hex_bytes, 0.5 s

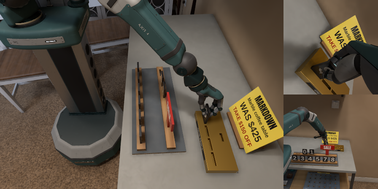R 231 592 395, -2 96 -30, 100 2 0, 4, tips 15 37 124, 21 55 125, 5 55 125. Base. Camera 663, -3 77 64, 100 4 0

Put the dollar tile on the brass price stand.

7FE7F987A800800800FFE8047E580E80081B80A800800800800800800
